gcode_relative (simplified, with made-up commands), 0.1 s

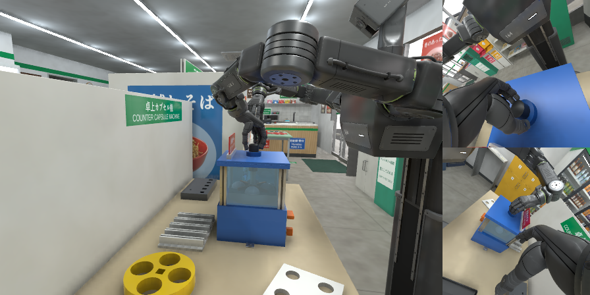R 413 -251 1106, 0 0 -100, 26 97 0, 81, tips 13 -11 103, 20 89 104, 5 90 105, -8 33 55, -18 32 50. L 424 7 1037, 0 0 -100, 82 57 0, 41, tips 13 -13 105, 18 -66 105, 3 -67 105, -10 -67 102, -23 -68 92. Base. Camera 414 775 1142, 15 -98 -14, -99 -15 1

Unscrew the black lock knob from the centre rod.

T2 G91 G1 X0.0 Y0.0 Z0.0 A0.0 B0.0 C0.0 S33.2
T2 M100 (thumb) 0.0 -0.9 0.0
T2 M100 (index) 0.0 2.3 0.0
T2 M100 (middle) 0.0 2.4 0.0
T2 M100 (ring) 0.0 2.4 0.0
T2 M100 (little) 0.0 2.6 0.0
